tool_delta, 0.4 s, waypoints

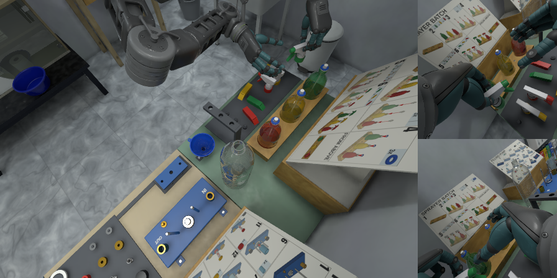R 183 480 505, 93 33 -13, -14 0 -99, 94, tips 15 -8 124, 21 101 125, 4 101 125, -12 102 122. L 292 518 583, -1 100 0, -30 0 95, 11, tips 15 -32 124, 23 -58 125, 5 -57 125, -10 -41 57. Base. Camera 710, -8 91 41, 100 9 0

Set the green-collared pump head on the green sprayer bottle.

R469489561493493503500t500500500i500501500m500500500r500500500 L491464461501500419489t502477492i499509496m500511495r500499499 B500500500
